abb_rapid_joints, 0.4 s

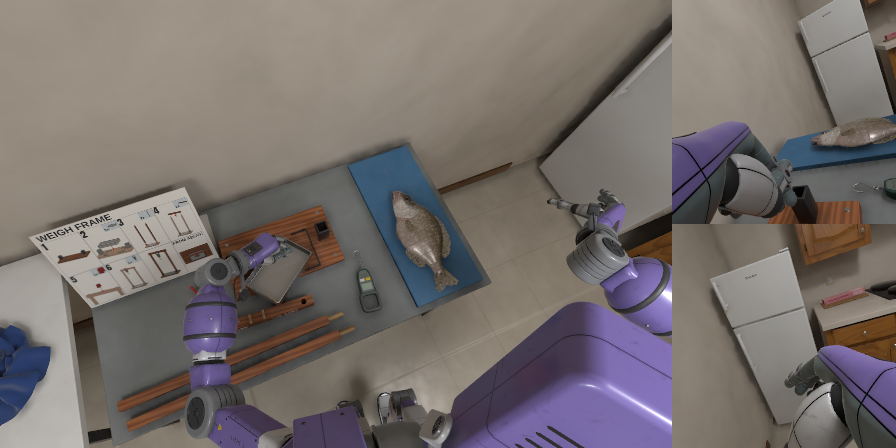R joints 64 95 -36 137 39 -95 149, 424 -445 1230, 78 -7 -62, -6 -100 3, 96, tips 15 -12 123, 21 106 124, 4 106 125, -13 107 122. L joints 45 45 -25 77 102 -60 -53, 525 225 944, 7 -41 -91, -62 70 -36, 0, tips 32 -72 105, 20 -50 122, 5 -52 124, -10 -40 66. Torso joints 504. Base. Camera 164 180 1946, 39 -11 -92, -21 -98 3
T_ROB_R: MoveAbsJ [63.9,94.7,-36.5,136.5,39.0,-94.6,148.8], vmax, fine, tool0;
T_ROB_R: g_MoveTo 96.0;
T_ROB_R: Set_thumb [14.9,-12.0,123.1];
T_ROB_R: Set_index [21.1,105.6,124.2];
T_ROB_R: Set_middle [3.9,106.3,125.3];
T_ROB_R: Set_ring [-12.5,106.7,121.6];
T_ROB_L: MoveAbsJ [44.7,44.5,-25.0,76.5,102.3,-59.8,-53.4], vmax, fine, tool0;
T_ROB_L: g_MoveTo 0.0;
T_ROB_L: Set_thumb [31.6,-71.5,104.8];
T_ROB_L: Set_index [19.7,-49.6,122.3];
T_ROB_L: Set_middle [4.8,-52.4,123.7];
T_ROB_L: Set_ring [-10.1,-40.5,66.0];
Set_torso [504.2];
Set_base [0.0,0.0,0.0];

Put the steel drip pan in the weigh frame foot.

T_ROB_R: MoveAbsJ [64.1,95.0,-36.4,136.7,39.2,-94.6,148.9], vmax, fine, tool0;
T_ROB_L: MoveAbsJ [40.8,48.3,-27.7,87.2,90.8,-48.4,-36.6], vmax, fine, tool0;
T_ROB_L: g_MoveTo 11.4;
T_ROB_L: Set_thumb [21.6,-28.5,124.8];
T_ROB_L: Set_index [22.7,-65.6,125.3];
T_ROB_L: Set_middle [6.8,-65.4,125.7];
T_ROB_L: Set_ring [-10.1,-40.7,65.9];
Set_base [-0.2,0.1,0.0];
